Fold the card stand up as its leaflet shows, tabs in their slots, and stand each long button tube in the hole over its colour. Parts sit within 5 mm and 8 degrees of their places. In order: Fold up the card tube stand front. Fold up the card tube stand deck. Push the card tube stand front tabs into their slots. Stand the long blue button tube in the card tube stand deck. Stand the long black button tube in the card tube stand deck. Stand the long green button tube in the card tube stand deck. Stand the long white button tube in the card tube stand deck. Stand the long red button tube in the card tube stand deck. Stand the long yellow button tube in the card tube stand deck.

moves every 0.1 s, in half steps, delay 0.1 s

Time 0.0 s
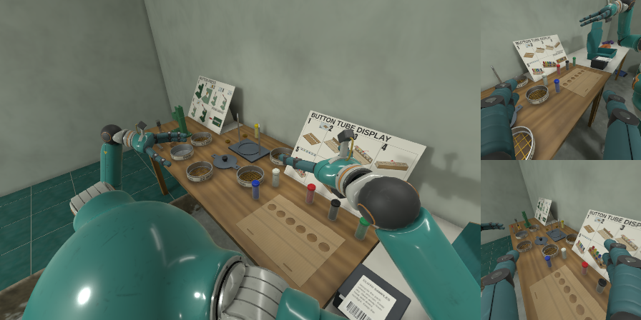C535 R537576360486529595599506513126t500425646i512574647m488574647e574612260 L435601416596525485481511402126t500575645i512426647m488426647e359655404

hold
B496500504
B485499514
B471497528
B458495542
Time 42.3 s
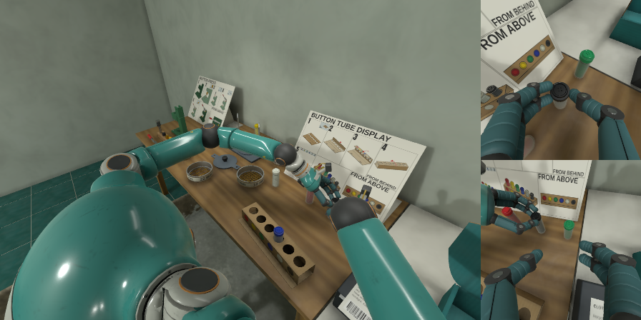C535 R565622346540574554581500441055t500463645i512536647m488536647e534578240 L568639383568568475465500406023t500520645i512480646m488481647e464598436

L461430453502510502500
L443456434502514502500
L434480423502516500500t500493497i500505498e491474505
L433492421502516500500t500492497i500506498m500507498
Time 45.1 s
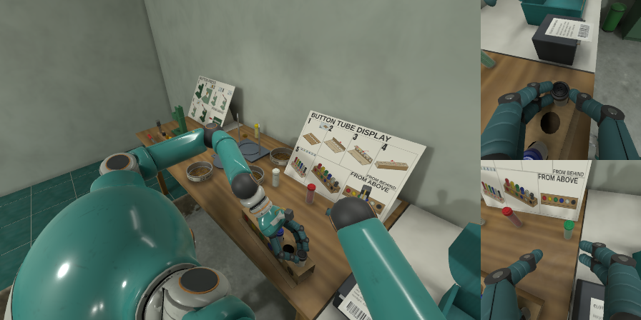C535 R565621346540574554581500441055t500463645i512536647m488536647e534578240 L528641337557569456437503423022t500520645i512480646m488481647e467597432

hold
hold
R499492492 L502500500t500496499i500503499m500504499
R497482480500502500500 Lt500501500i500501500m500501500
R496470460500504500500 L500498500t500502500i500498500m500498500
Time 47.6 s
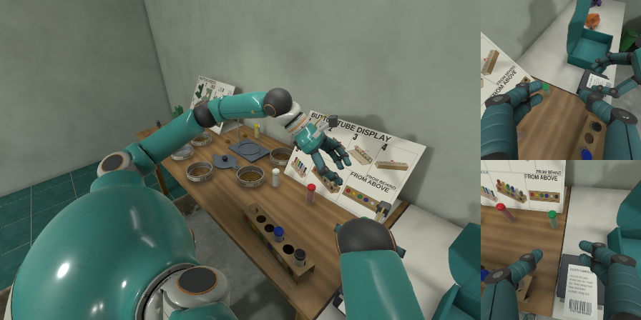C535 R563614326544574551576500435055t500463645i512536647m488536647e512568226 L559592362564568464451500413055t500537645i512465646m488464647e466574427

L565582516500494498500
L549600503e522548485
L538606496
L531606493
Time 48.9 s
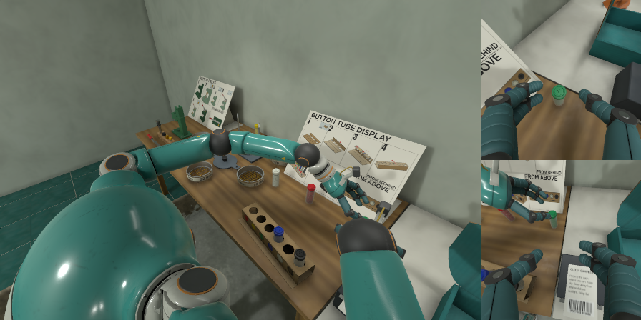C535 R563614326544574551576500435055t500463645i512536647m488536647e512568226 L581632364567567467455500410055t500537645i512465646m488464647e476596418

L511518494m500505500
L513528492t500495500i500505500m500505500
L513534494t500495500i500505500m500505500
L510536497m500505500
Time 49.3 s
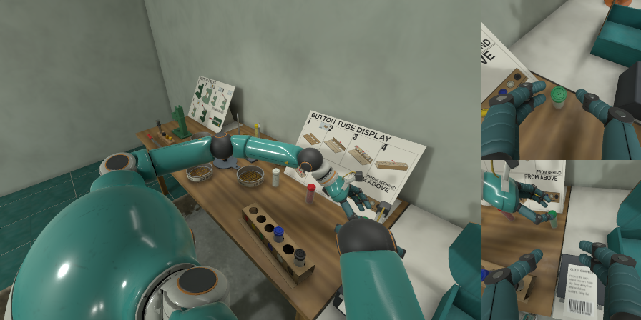C535 R563614326544574551576500435055t500463645i512536647m488536647e512568226 L583635363567567467455500410046t500532645i512469646m488469647e477598416

L506532499t500495500i500504500m500505500
L502524500t500495500i500504500m500505500
L500516500i500504500m500505500
L500508500t500496500i500504500m500505500
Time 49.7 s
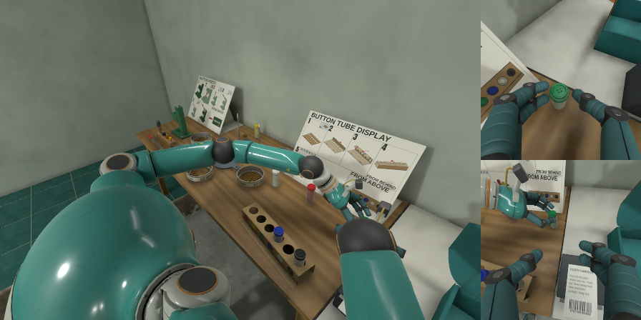C535 R563614326544574551576500435055t500463645i512536647m488536647e512568226 L584642363567567467455500410033t500525645i512475646m488475647e478602414

L500504500t500496500i500504500m500505500
Lt500496500i500504500m500505500
Lt500501500i500499500m500506500
Lt500498499i500501499m500502499
L500498500t500494498i500504499m500504498
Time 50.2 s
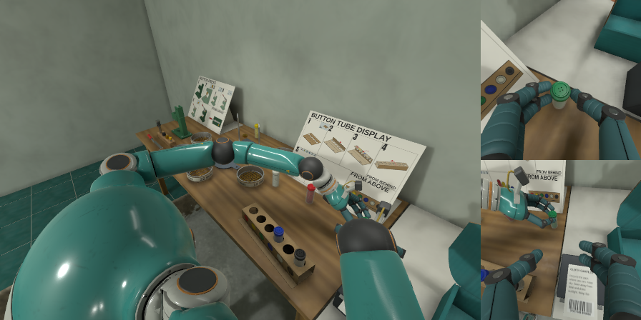C535 R563614326544574551576500435055t500463645i512536647m488536647e512568226 L584643363567567467456500410027t500522646i512478647m488480647e478603414

L500482500t500491497i500505499m500504498
L498460498t500494498i500504499m500503498
L486434500m500504499
L470420501t500495499
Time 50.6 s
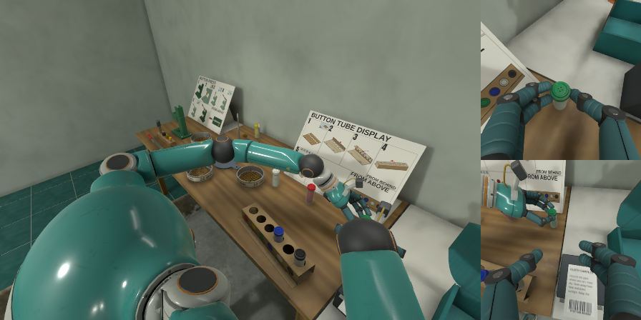C535 R563614326544574551576500435055t500463645i512536647m488536647e512568226 L584641363567567467455500410025t500521645i512478646m488480647e478601414

L442430503502502502500
L416454505i500505499
L402478505t500494498m500505499
L395492504500502500500t500493498i500506499
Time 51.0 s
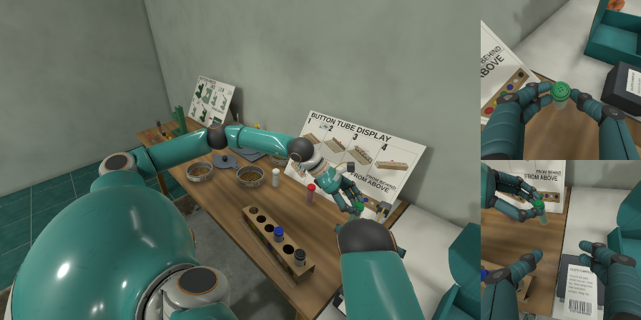C535 R563614326544574551576500435055t500463645i512536647m488536647e512568226 L575626363566567467455501411025t500521645i512478646m488480647e472591424

L395500504t500492497m500506498
L396502506502504502500
L396502506t500491497i500507498m500507498
L395502504e448486546
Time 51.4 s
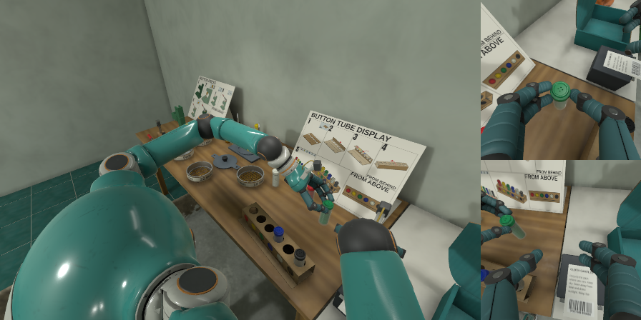C535 R563614326544574551576500435055t500463645i512536647m488536647e512568226 L550624364566568467454501411024t500521645i512478647m488481647e461589438

L395502504500502502500
L395502504
L395504504502504502500
L402510505
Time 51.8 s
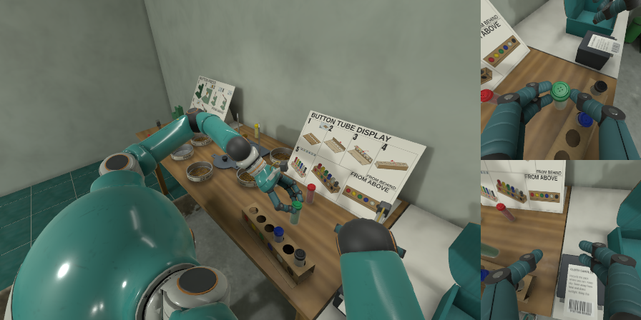C535 R563614326544574551576500435055t500463645i512536647m488536647e512568226 L527624365565568466453502412024t500521645i512478646m488481647e450587448

L430516503
L460520502
L482516501
hold
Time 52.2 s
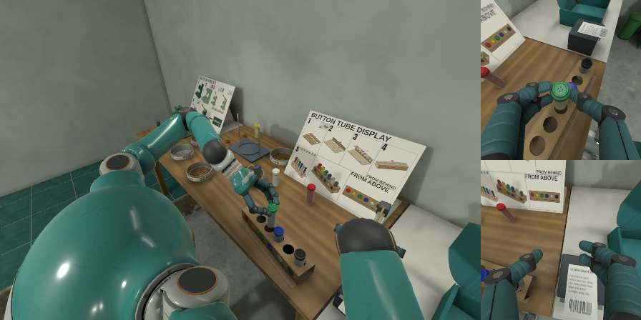C535 R563614326544574551576500435055t500463645i512536647m488536647e512568226 L511627366564569466452503413024t500521645i512478646m488481647e442588453

hold
hold
L500504500
L498510500500500498500
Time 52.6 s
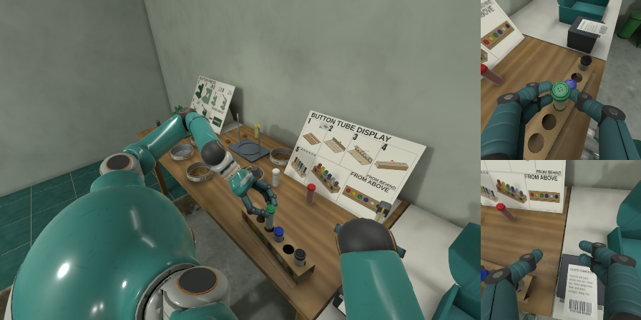C535 R563614326544574551576500435055t500463645i512536647m488536647e512568226 L510628366564569466451502413024t500521645i512478646m488481647e442588453

L498518500
L498522500e499514504
L500532500e500514502
L500542502
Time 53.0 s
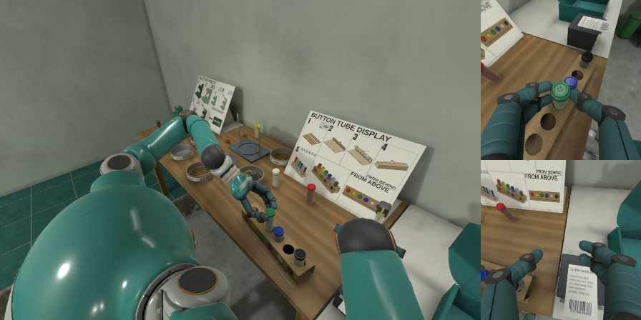C535 R563614326544574551576500435055t500463645i512536647m488536647e512568226 L510632366565568466451502413024t500521645i512478646m488481647e442591454

L500546500
L500544500
L500530500
L500516500
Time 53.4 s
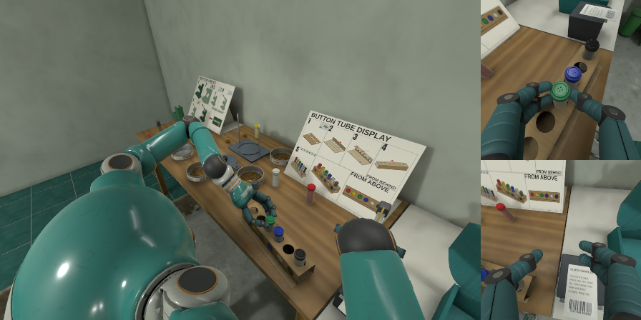C535 R563614326544574551576500435055t500463645i512536647m488536647e512567226 L510641366565568466451502413024t500521645i512478646m488481647e442597454

hold
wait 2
Lt500496499i500504499m500503499
L500498500t500499500i500501500m500501500
Lt500502500i500498500m500498500
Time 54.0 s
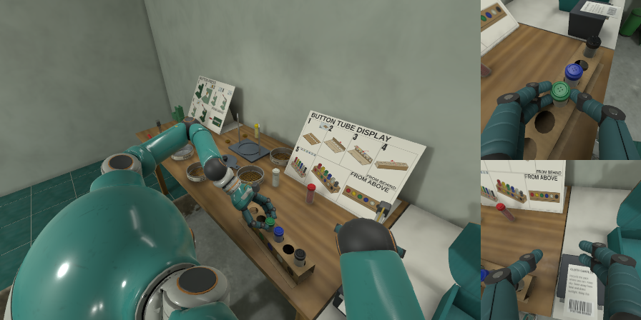C535 R563614326544574551576500435055t500463645i512536647m488536647e512567226 L510642366565568466451502413024t500521645i512478646m488481647e442599454

L500494500t500503500i500497500m500497500
L500480500t500504500i500496500m500496500
L501464504t500508500i500492500m500491500
L504452526500494500500t500512500i500488500m500486500
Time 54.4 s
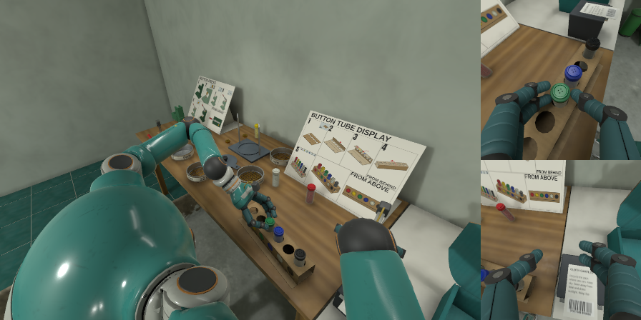C535 R563614326544574551576500435055t500463645i512536647m488536647e512568226 L510640366565568466451502413030t500524645i512476647m488478647e442597454

L508450551500488502500t500511500i500490500
L511466575500482502500
L516486593498478502500e441482523
L517498601498476502500e440490521
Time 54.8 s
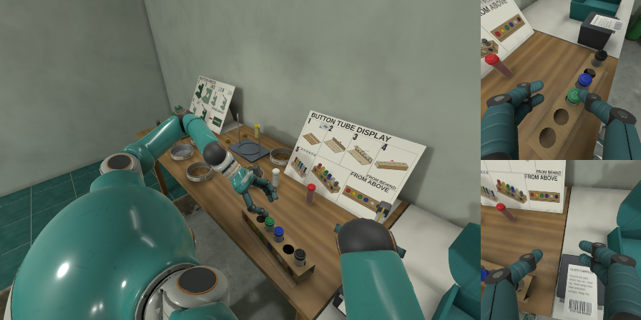C535 R563614326544574551576500435055t500463645i512536647m488536647e512567226 L512631376567569471458502409054t500536645i512465647m488465647e435590457

L517500601500476502500e448492516
L517502601500476502500e451494513
L519502600498476502500
L517500599498476502500
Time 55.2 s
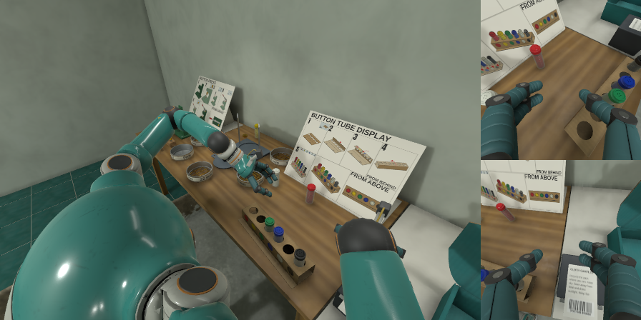C535 R563614326544574551576500435055t500463645i512536647m488536647e512568226 L516631397569570483475501403056t500537645i512464647m488464647e423588461

L517500599500476502500
L517500599500476502500
L516500593500478502500
L513500573500482502500
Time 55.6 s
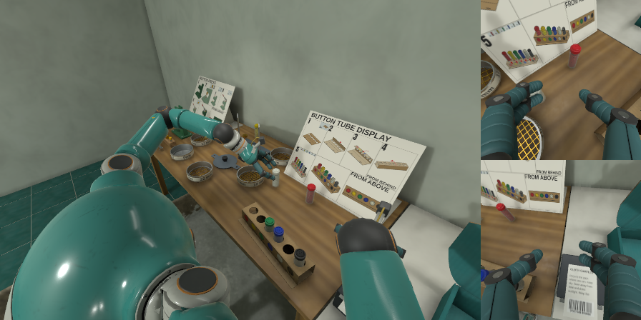C535 R563614326544574551576500435055t500463645i512536647m488536647e512568226 L519631416570571493490500400056t500537645i512464647m488464647e416588462

L509500549500488502500
L506500523
L501500508500498500500
hold
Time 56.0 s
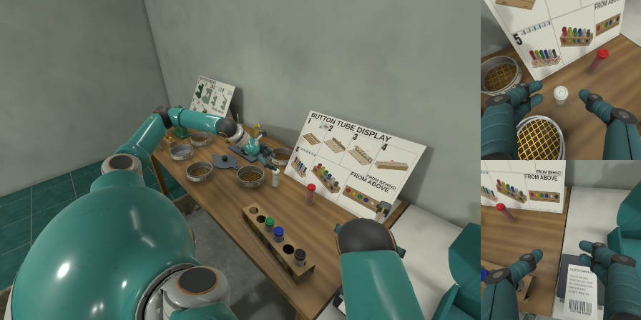C535 R563614326544574551576500435055t500463645i512536647m488536647e512568226 L522632431569572501502500400056t500537645i512464647m488464647e414589462

hold
L506508497t500496500i500504500m500504500e506498501
L510518497t500495500i500505500m500505500e512502498
L512526496i500505500m500505500
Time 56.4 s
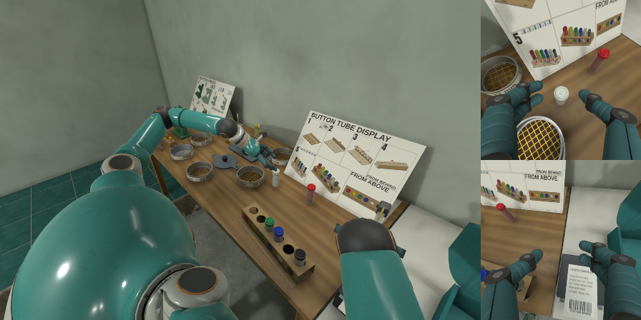C535 R563614326544574551576500435055t500463645i512536647m488536647e512568226 L523633431569572501502500400053t500535645i512466647m488465647e415589462

L510532497t500495500i500505500m500505500
L506534497t500495500i500505500m500505500
L504532499t500495500i500505500m500505500
L502522500t500495500i500505500m500505500
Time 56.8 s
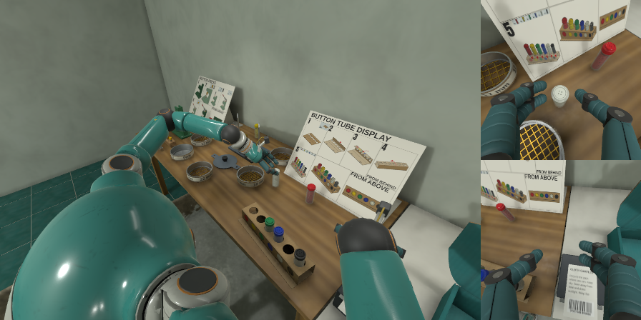C535 R563614326544574551576500435055t500463645i512536647m488536647e512568226 L524639430569572501502500400043t500530645i512471647m488470647e417592462

L500514500t500495500i500505500m500506500
L500508498t500495500i500505500m500505500
L500504498t500495500i500505500m500506500
L500502500t500495500i500505500m500506500
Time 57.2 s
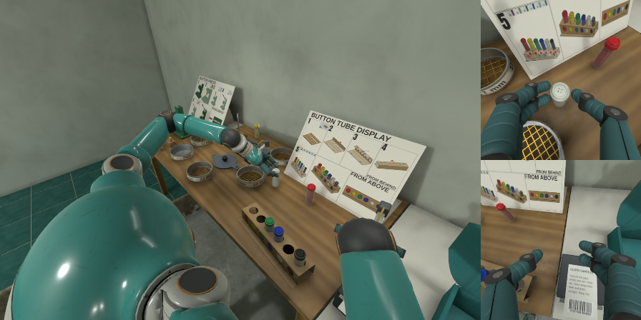C535 R563614326544574551576500435055t500463645i512536647m488536647e512568226 L524642430569572501502500400031t500524645i512476647m488477647e417594462

Lt500495500i500505500m500506500
Lt500499500i500501500m500501500
L500496500t500496499i500503499m500503499
L500482500t500493497i500505498m500505498
L499460496t500491496i500507497m500507497
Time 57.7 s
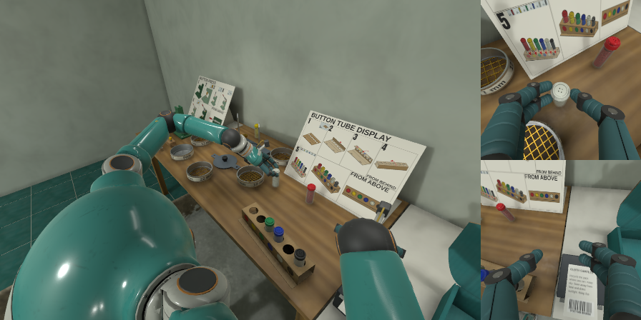C535 R563614326544574551576500435055t500463645i512536647m488536647e512568226 L524642430569572501502500400025t500522646i512479647m488480647e417594462

L499432482500504500500i500506498
L499414464500508500500t500491497i500506498m500508497e507454491
L499416439500514500500
L498434419502520502500
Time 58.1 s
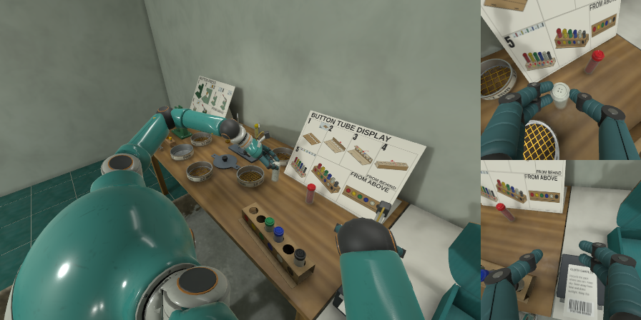C535 R563614326544574551576500435055t500463645i512536647m488536647e512568226 L524629426570572499499500400023t500520645i512481646m488481646e418587462

L498460405502524502500
L499474397500526502500
L498490391500526502500
L498496391500526500500e552492480
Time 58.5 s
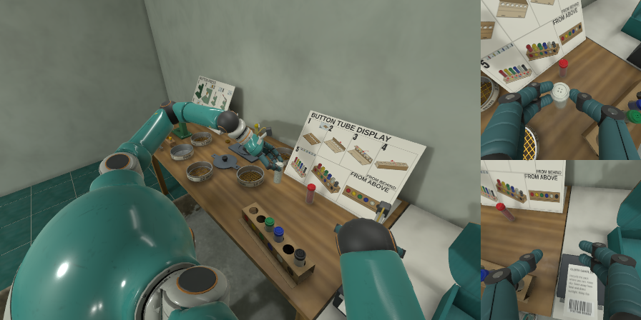C535 R563614326544574551576500435055t500463645i512536647m488536647e512567226 L524619407568573489483501402023t500520645i512481646m488481646e425582459

L498500391500528500500e555492475
L498500393502528500500e559496473
L498500391502526502500e564492466
L498500391500526502500
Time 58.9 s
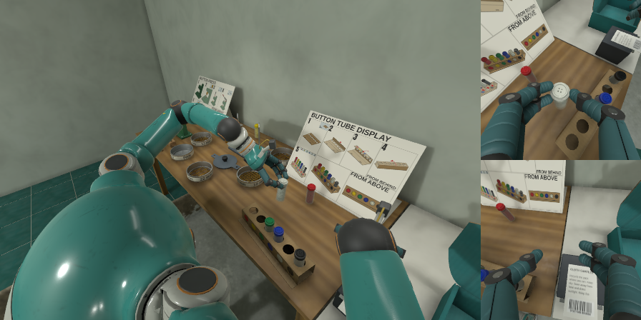C535 R563614326544574551576500435055t500463645i512536647m488536647e512568226 L523619383564573476463502407023t500520645i512481646m488481646e438581454

L498502391500526502500
L498506393500526500500
L499520399500526500500
L498536409500524500500
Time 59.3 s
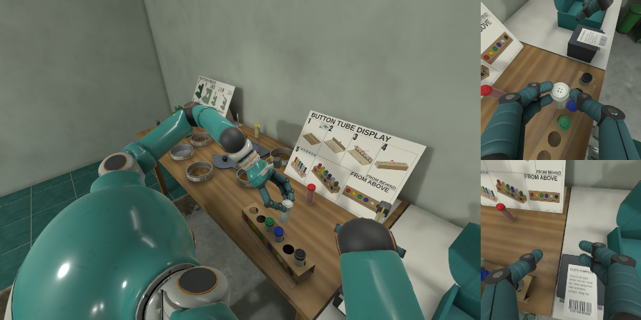C535 R563614326544574551576500435055t500463645i512536647m488536647e512568226 L522619360558574465446502416023t500520645i512481646m488481646e452580445

L499542439500516500500
L498548472
L497538494
hold
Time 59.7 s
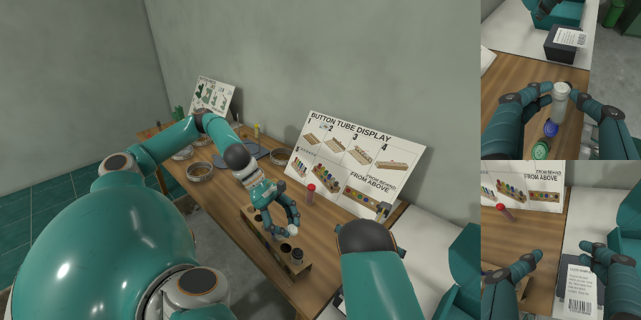C535 R563614326544574551576500435055t500463645i512536647m488536647e512568226 L522626345553574459436503423022t500520645i512481646m488480646e461585438

L500500502500500500500i500503500m500504500
Lt500498500i500503500
Lt500502503i500501502m500500502
Lt500502503i500501502m500501502
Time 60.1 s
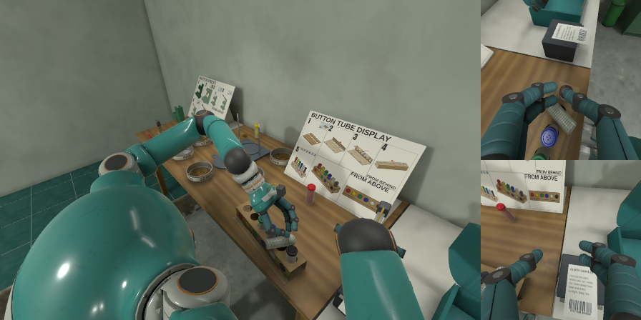C535 R563614326544574551576500435055t500463645i512536647m488536647e512568226 L522628345553574458436502423007t500512642i512487645m488488645e461586438

Lt500500503i500502502
Lt500497501i500504501m500503501
Lt500496500i500505500m500505500
Lt500495500i500506500m500505500
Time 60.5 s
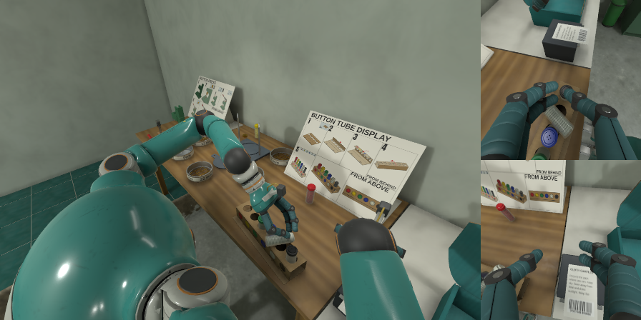C535 R563614326544574551576500435055t500463645i512536647m488536647e512568226 L522628346553574458436502423006t500512646i512489647m488489647e461586438

Lt500495500i500506500m500506500
Lt500500501i500499500m500498500
L500500500501498504500t500511500i500488500m500488500
L500500502500496510500t500521500i500479500m500479500
